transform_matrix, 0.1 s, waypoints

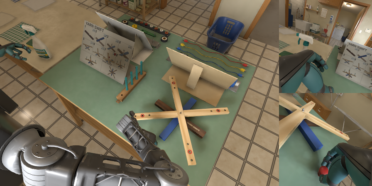R 363 -393 829, 0 1 -100, 25 -97 -1, 22, tips 15 27 124, 24 64 126, 6 64 125, -10 40 65. L 417 461 1032, 38 -67 -64, -87 -49 0, 50, tips 15 -14 124, 24 -80 126, 7 -80 125, -10 -40 66. Base. Camera 61 -511 1751, 50 28 -82, 48 -87 0
right matrix: 0.968 0.250 -0.001 0.363 0.250 -0.968 0.008 -0.393 0.001 -0.008 -1.000 0.829; gripper: 0.022; thumb: 0.015 0.027 0.124; index: 0.024 0.064 0.126; middle: 0.006 0.064 0.125; ring: -0.010 0.040 0.065
left matrix: 0.312 -0.870 0.383 0.417 -0.555 -0.494 -0.670 0.461 0.771 -0.003 -0.637 1.032; gripper: 0.050; thumb: 0.015 -0.014 0.124; index: 0.024 -0.080 0.126; middle: 0.007 -0.080 0.125; ring: -0.010 -0.040 0.066
base: 0.000 0.000 0.000

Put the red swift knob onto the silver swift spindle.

right matrix: 0.968 0.253 0.000 0.365 0.253 -0.967 0.009 -0.394 0.002 -0.008 -1.000 0.844; gripper: 0.007; thumb: 0.017 0.043 0.120; index: 0.023 0.054 0.123; middle: 0.006 0.058 0.123; ring: -0.010 0.040 0.061
left matrix: 0.314 -0.867 0.387 0.417 -0.551 -0.498 -0.670 0.460 0.773 -0.003 -0.634 1.032; index: 0.024 -0.080 0.125; middle: 0.006 -0.080 0.125
